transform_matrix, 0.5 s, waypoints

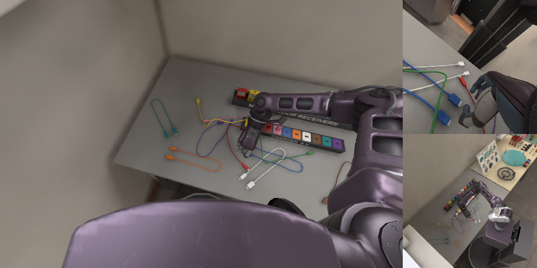R 349 -182 836, -2 1 -100, -90 43 2, 16, tips 14 19 90, 14 59 92, 6 36 62, -8 33 55, -18 32 50. Base. Head 0 63. Camera 114 -2 1432, 45 0 -89, 0 -100 0
matrix: -0.427 -0.904 -0.022 0.349 -0.904 0.427 0.011 -0.182 -0.001 0.024 -1.000 0.836; gripper: 0.016; thumb: 0.014 0.019 0.090; index: 0.014 0.059 0.092; middle: 0.006 0.036 0.062; ring: -0.008 0.033 0.055; little: -0.018 0.032 0.050
base: 0.000 0.000 0.000
head: -0.001 1.099

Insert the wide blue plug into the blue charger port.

matrix: -0.440 -0.898 -0.022 0.341 -0.898 0.440 0.014 -0.196 -0.003 0.026 -1.000 0.814; index: 0.014 0.060 0.092; little: -0.018 0.032 0.049
head: 0.002 1.098
